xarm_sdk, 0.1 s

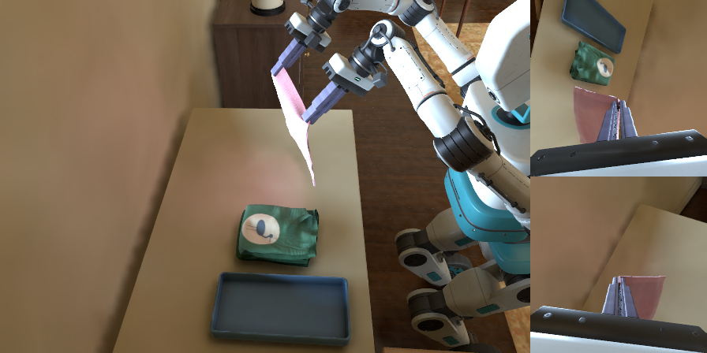R 652 -232 1107, 63 16 -76, -69 -34 -64, 3. L 564 -3 1119, 64 13 -76, 68 36 64, 8. Base. Camera 607 853 1790, 6 -69 -72, -100 -4 -5
right.set_servo_cartesian([651.8, -232.4, 1106.5, -139.7, -5.9, -69.0])
right.set_gripper_position(20)
left.set_servo_cartesian([563.6, -2.6, 1119.2, 139.8, 8.2, 110.9])
left.set_gripper_position(52)
base.move(0.0, 0.0, 0.0)

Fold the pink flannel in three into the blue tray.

right.set_servo_cartesian([651.2, -230.2, 1107.5, -139.7, -6.1, -68.9])
right.set_gripper_position(5)
left.set_servo_cartesian([562.9, -1.9, 1119.8, 139.9, 8.2, 110.9])
left.set_gripper_position(39)
base.move(0.6, 0.0, 2.5)
